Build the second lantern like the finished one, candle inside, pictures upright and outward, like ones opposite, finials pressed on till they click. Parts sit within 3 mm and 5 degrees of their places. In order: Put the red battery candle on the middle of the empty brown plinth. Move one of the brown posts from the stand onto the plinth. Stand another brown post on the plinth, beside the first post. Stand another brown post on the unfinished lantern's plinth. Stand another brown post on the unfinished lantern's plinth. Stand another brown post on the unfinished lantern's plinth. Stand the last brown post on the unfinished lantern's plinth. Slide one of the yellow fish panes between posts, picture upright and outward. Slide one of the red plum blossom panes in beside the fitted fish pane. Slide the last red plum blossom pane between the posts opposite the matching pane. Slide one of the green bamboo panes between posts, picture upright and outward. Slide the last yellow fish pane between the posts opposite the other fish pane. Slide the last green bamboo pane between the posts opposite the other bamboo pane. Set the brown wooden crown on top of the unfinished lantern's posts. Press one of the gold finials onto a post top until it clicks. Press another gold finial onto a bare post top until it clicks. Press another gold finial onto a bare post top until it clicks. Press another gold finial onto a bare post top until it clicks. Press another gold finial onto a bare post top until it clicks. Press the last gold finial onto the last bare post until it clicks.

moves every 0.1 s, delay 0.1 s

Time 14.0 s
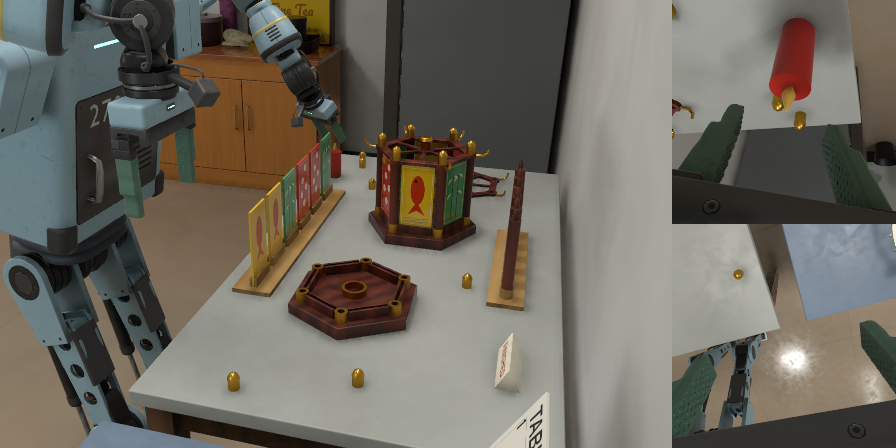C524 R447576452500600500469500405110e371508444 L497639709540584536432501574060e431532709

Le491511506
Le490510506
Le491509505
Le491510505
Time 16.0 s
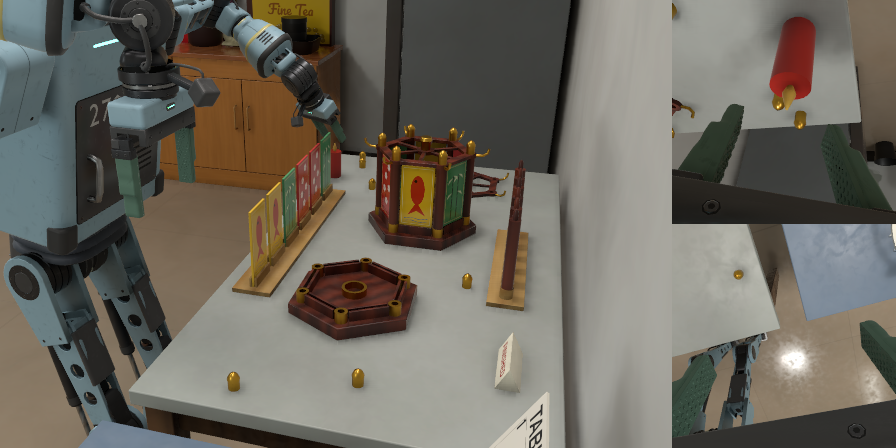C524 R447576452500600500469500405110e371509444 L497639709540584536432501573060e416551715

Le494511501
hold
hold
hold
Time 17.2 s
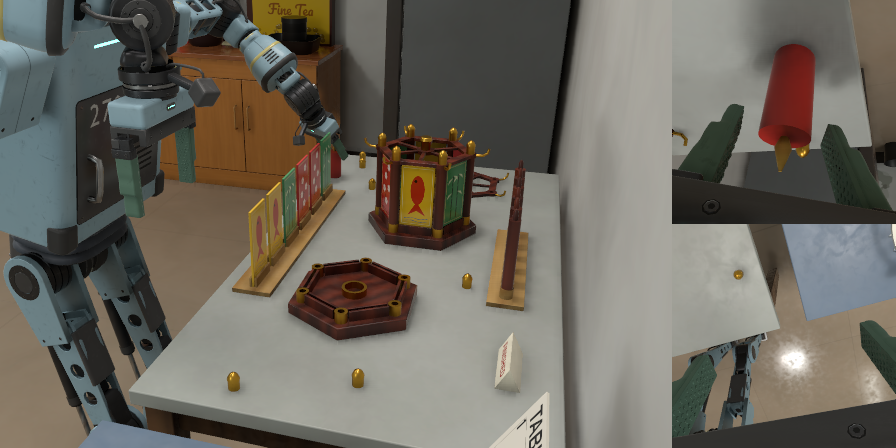C524 R447576452500600500469500405110e371509444 L499653711541584535435499576060e422556714

hold
L500500500
hold
L500500500500500500460
L500500500500500500460
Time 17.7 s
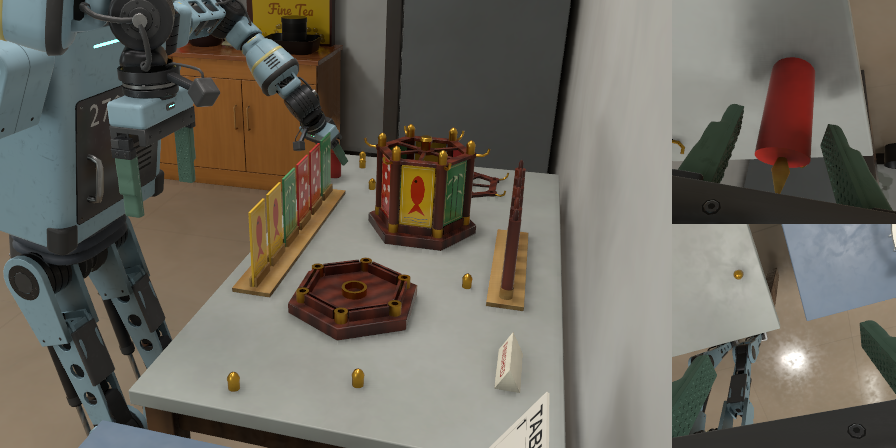C524 R447576452500600500469500405110e371509444 L499655711541584535435499576059e425557713

L500500500500500500460
L500500500500500500460
L500500500500500500490
L500500500500501500490
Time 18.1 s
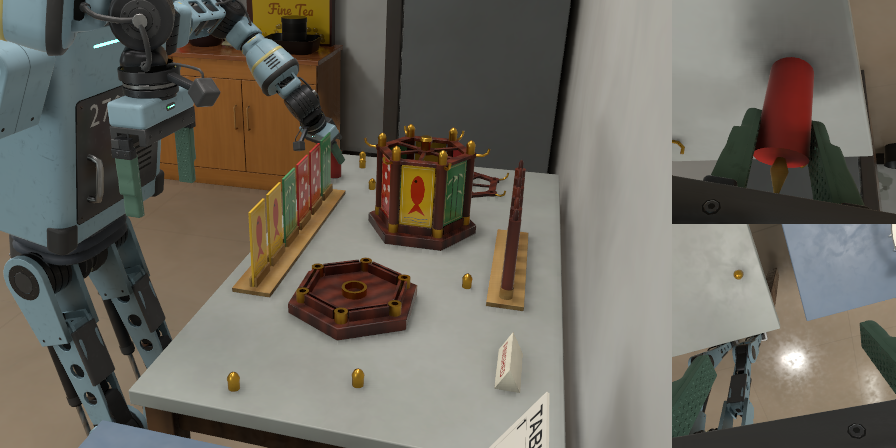C524 R447576452500600500469500405110e371509444 L499655711541584535435499576035e425557713

L500500500500501500490
hold
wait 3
L500494500
L500485498
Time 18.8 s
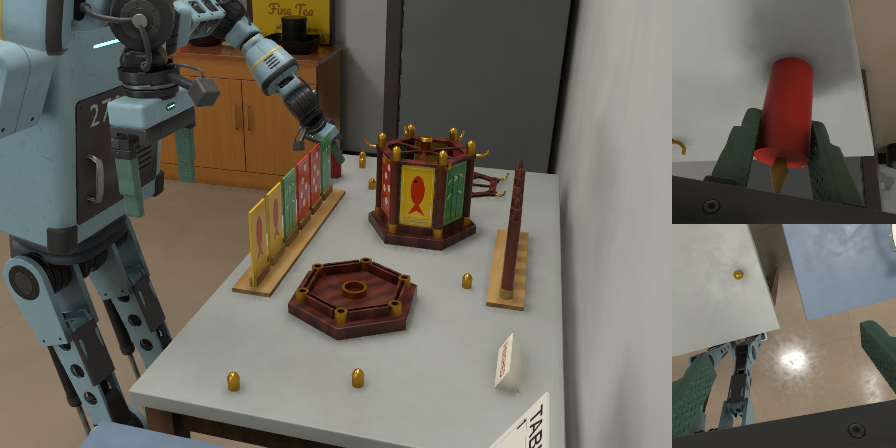C524 R447576452500600500469500405110e371509444 L499655711541584535436499577035e425556714

L500469493500502500500
L500453487500504500500e473495506
L500445480500506500500e473496505
L501444473500507500500e480497503
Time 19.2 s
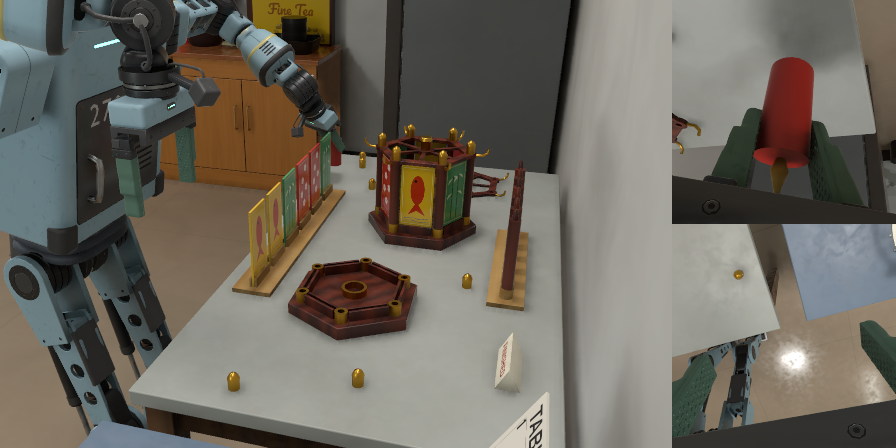C524 R447576453500600500469500405110e371509444 L499643708542584534438499579035e417554715

L502445469500507500500e487498502
L502447466500507500500e494499501
L503451463500507500500e505499499
L503459458500506500500e513501499
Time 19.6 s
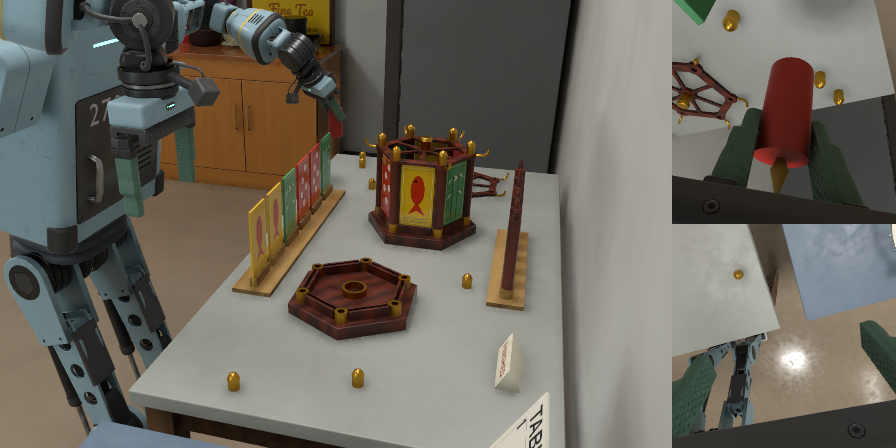C524 R447576452500600500469500405110e371508444 L500619695546584529447500585035e410553716

L503474450500506500500e526501496
L504489441500507500500e539501492
L505498437500507500500
L505500436500507500500
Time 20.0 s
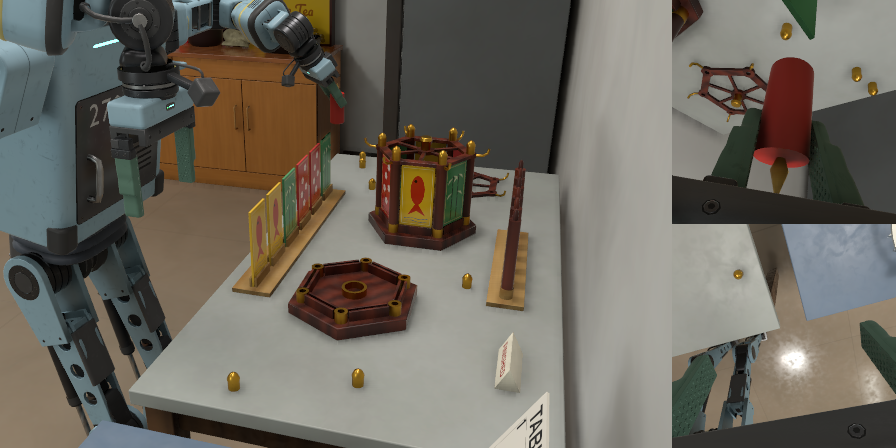C524 R446576452500600500469500405110e371509444 L501606673549584524456500590035e421554714

L504502435500507500500
L503505436500507500500
L503508436499507500500e554503465
L504510436499507500500e552502461
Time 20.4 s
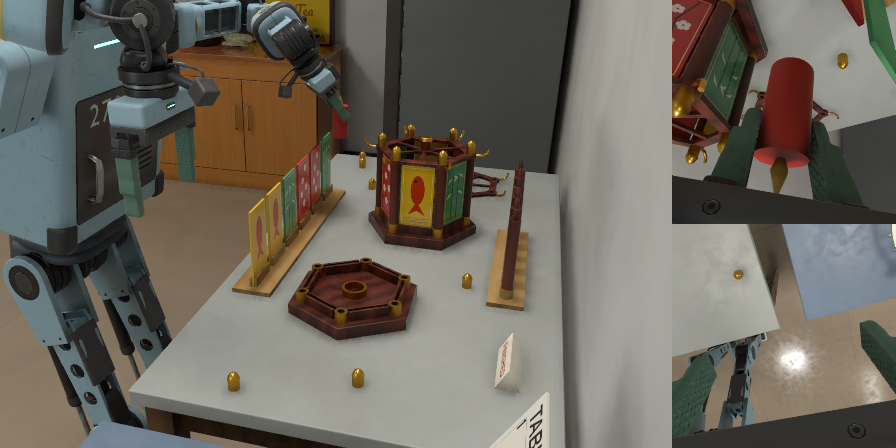C524 R447576452500600500469500405110e371509444 L504608642551584519467499594035e451556701

L504511436500507500500
L503512437500507500500
L503511436499507500500
L503511436499507500500
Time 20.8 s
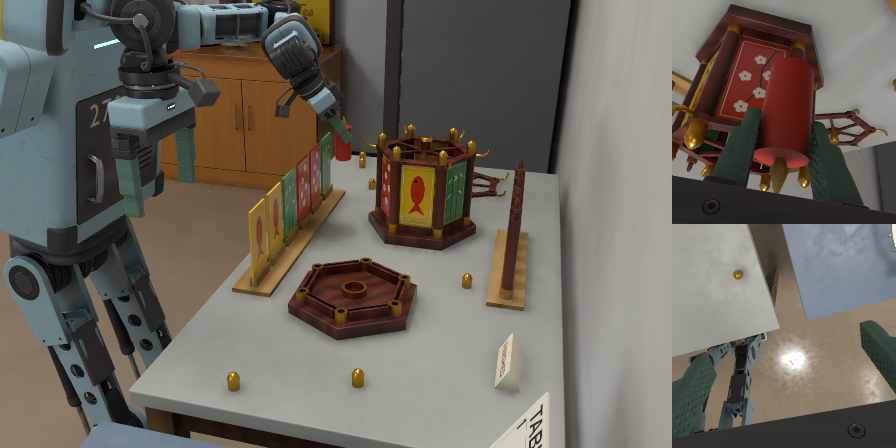C524 R447576452500600500469500405110e371509444 L506613614552584513476499597035e471559680

L503511436500507499500e530507444
L503512437500507499500e524506443
L503514438500507500500
L502516438499507501500
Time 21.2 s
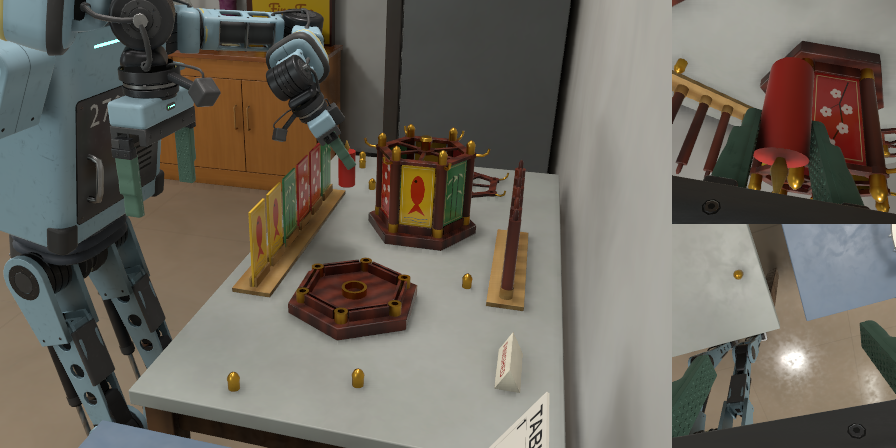C524 R447576452500600500469500405110e371509444 L507618590554584509485500599035e480561662

L502519439499507500500
L503520439500508500500
L503521439500508500500
L502521440499507500500
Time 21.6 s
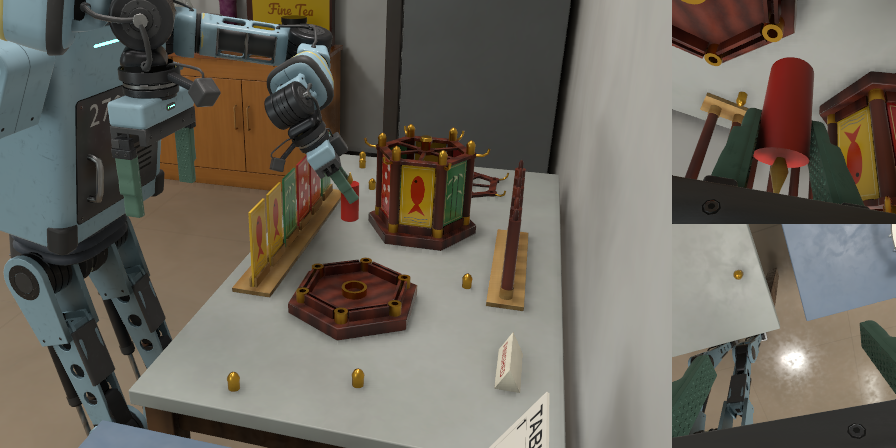C524 R447576452500600500469500405110e371508444 L509626564554584503495500600035e485567638

L502523444499507499500
L503525451499507499500
L502529467500505500500
L501529484500503500500
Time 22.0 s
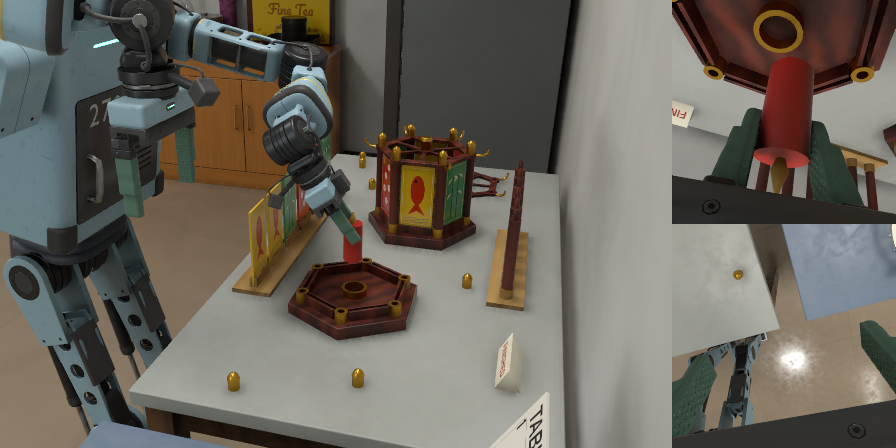C524 R447576452500600500469500405110e371508444 L510637537554584496506500600035e480575613

L501518496499502500500
L501506500
hold
hold
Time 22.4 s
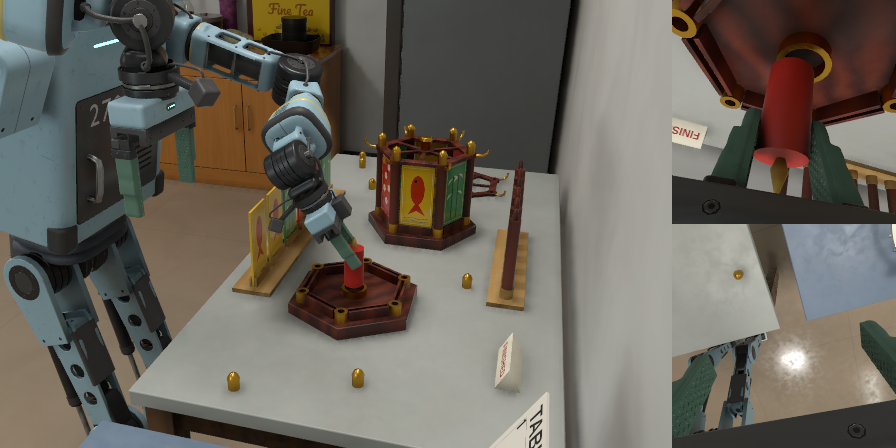C524 R447576453500600500469500405110e371508444 L510644535554584495509501600035e480577612

hold
L501501503501500500500
L501501506
L501501506501500501500
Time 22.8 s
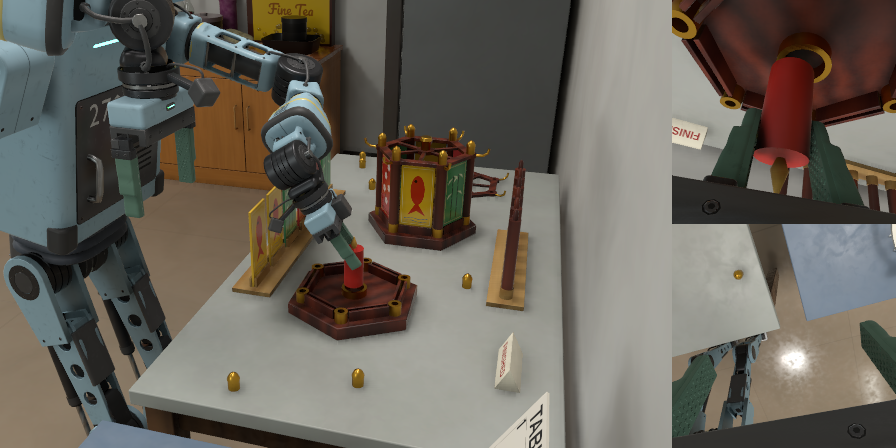C524 R447576452500600500469500405110e371509444 L510644536554584495509500600035e480577613

L501503504
L501505501
L500506500
L499505500
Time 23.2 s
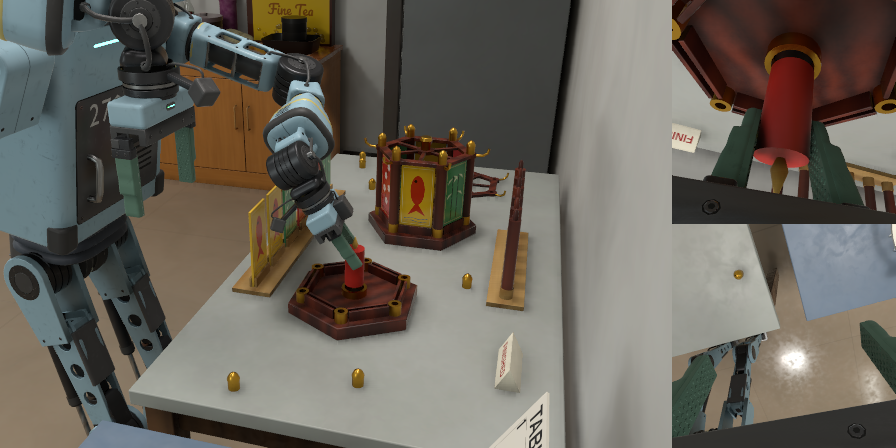C524 R447576452500600500469500405110e371509444 L510646537553585496509499600035e480578613

L499506500
L500506500e500500498
L500506500
L500507500
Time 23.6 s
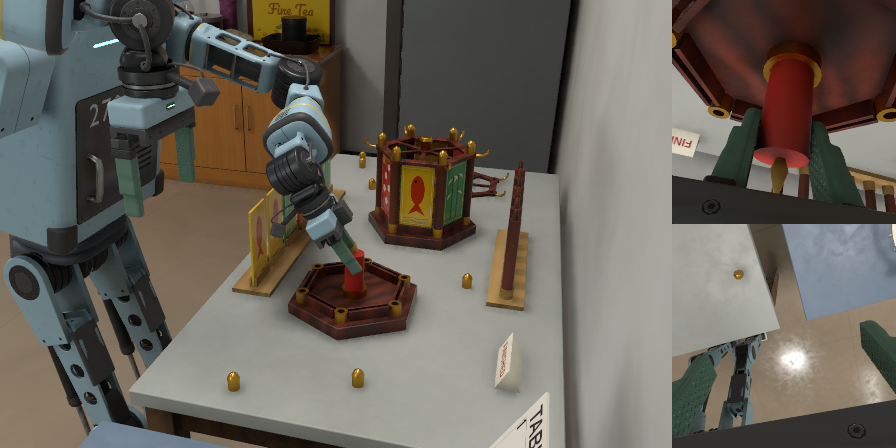C524 R447576453500600500469500405110e371509444 L510648537554584496509499600035e479578612

L500508500
L500508500
L500509500
L500509500
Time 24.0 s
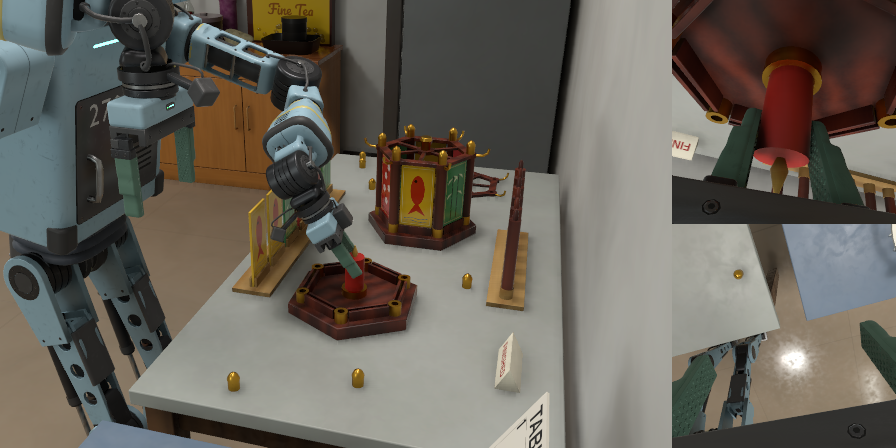C524 R446576453500600500469500405110e371509444 L510649537554584496509499600035e479579612

L500506501
L501500500500500500500
L500500500
hold
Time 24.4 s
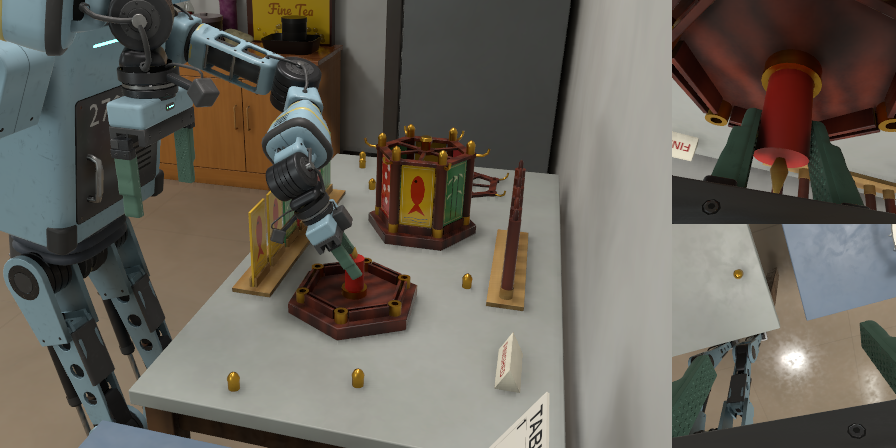C524 R447576452500600500469500405110e371509444 L510650537554584496509500600035e479580612

hold
hold
hold
L500500500500500500515
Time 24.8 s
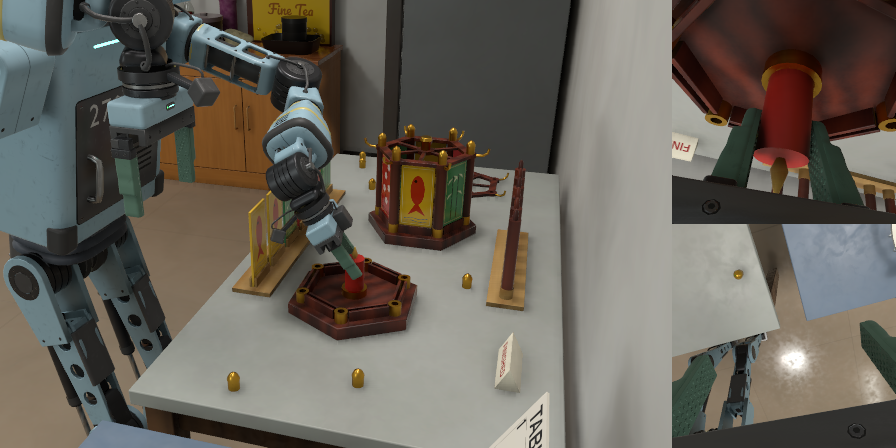C524 R446576452500600500469500405110e371509444 L510650537554584496509500600035e479580612

hold
hold
hold
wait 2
L500472500
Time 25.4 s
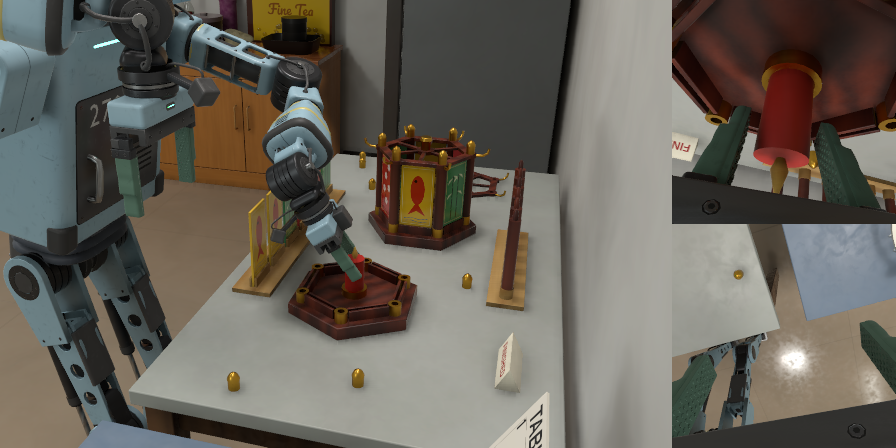C524 R447576452500600500469500405110e371509444 L510650537554584496509500600050e479580612

L500444501500499501500
L501439507499493502500
L502452515498486504500
L508463531496478506500
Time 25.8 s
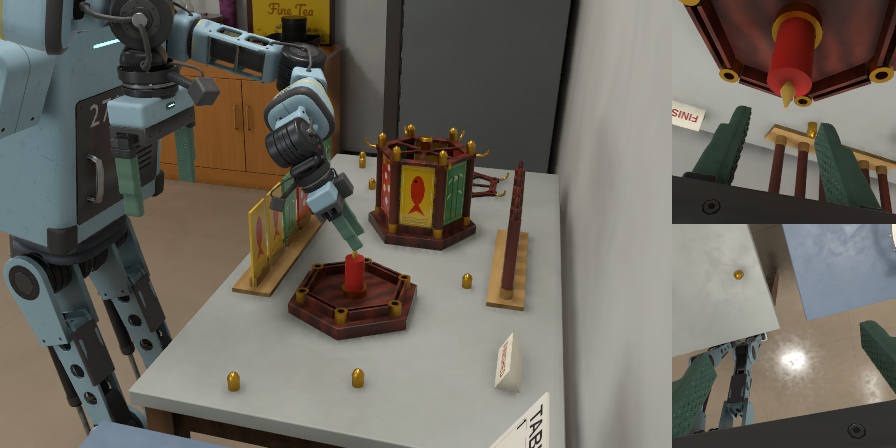C524 R446576452500600500469500405110e371509444 L511632538553585497504500600050e482571615

L514471546495473506500
L517475555494471506500e506489538
L516477557493470506500e504489541
L516477557492469505500
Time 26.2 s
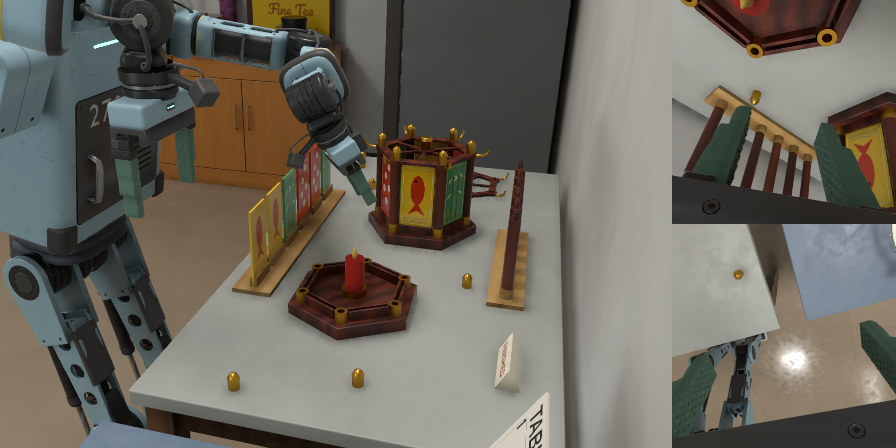C524 R447576452500600500469500405110e371509444 L516618556544589509467506594050e485565627

L517478556492469504500
L518477555492470502500
L516479553492472501500
L513486546493477501500
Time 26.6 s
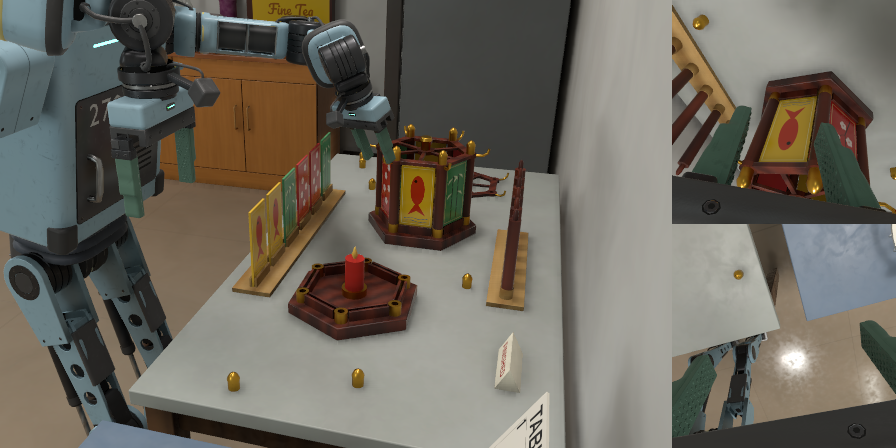C524 R447576452500600500469500405110e371508444 L523608580533593516428514568050e484562645

L511494535495483500500
L507498519498491500500
hold
hold
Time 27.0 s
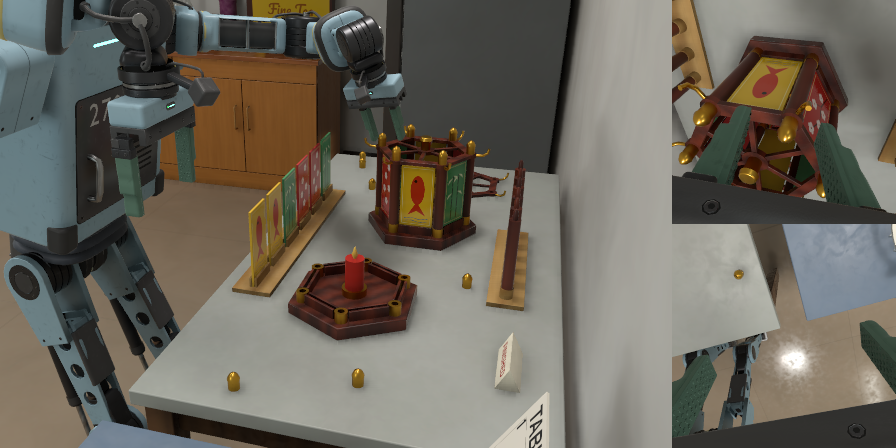C524 R447576453500600500469500405110e371508444 L527604596528594517413518546050e482562656

hold
B501500499
B508503493
B520508482
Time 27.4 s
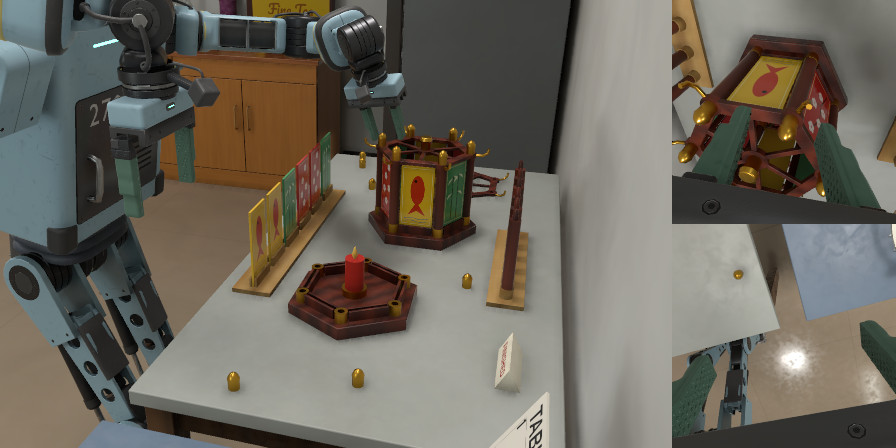C524 R446576452500600500468500405110e371508444 L527604595529594517413518546050e482562656

B534513470
L505504500 B546516461
B553518455
B555519453
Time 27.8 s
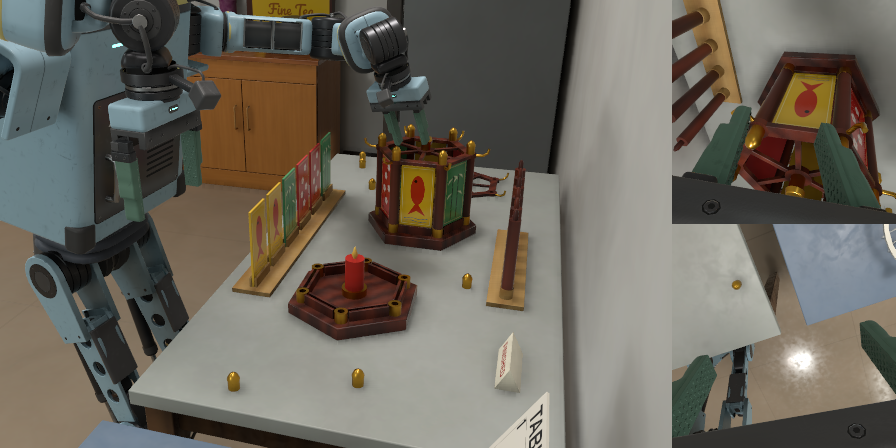C524 R450576448500600500461500408110e375508445 L542603584530594514417518553050e502562648

B552518454
B544515461
B533511471
B520507483
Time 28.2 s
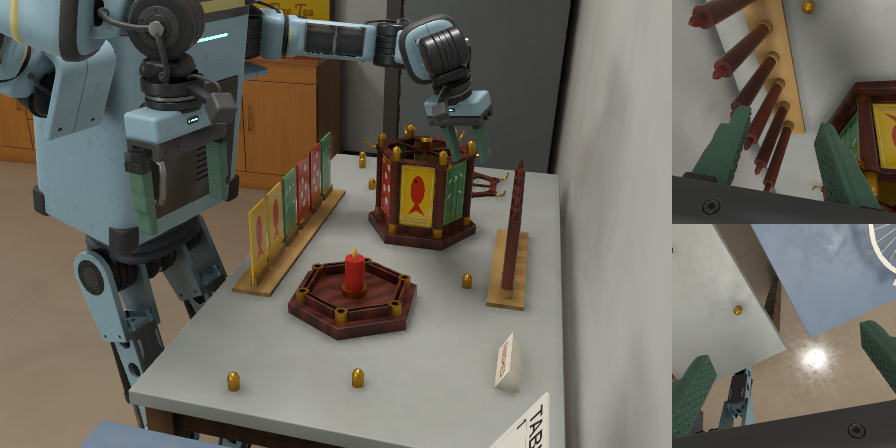C524 R457576439500600500449500414110e381508447 L566604561531594510425518564050e535562630

hold
hold
hold
hold
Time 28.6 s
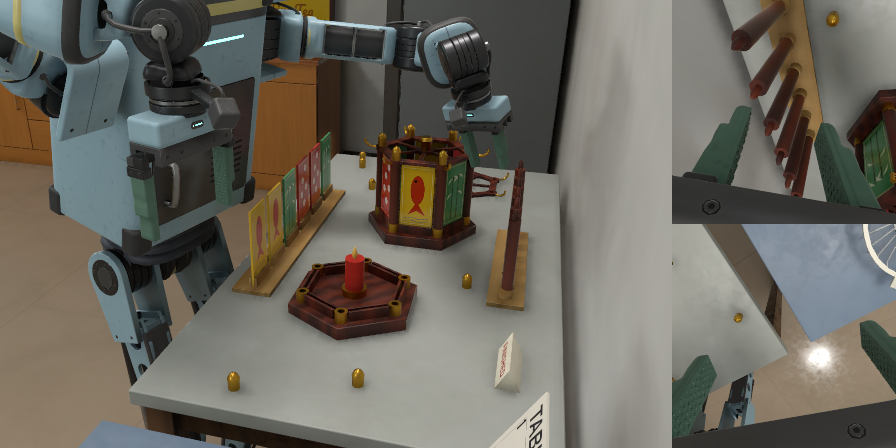C524 R458576437500600500446500416110e383508447 L571604555532594510427518566050e542562625

hold
hold
hold
hold
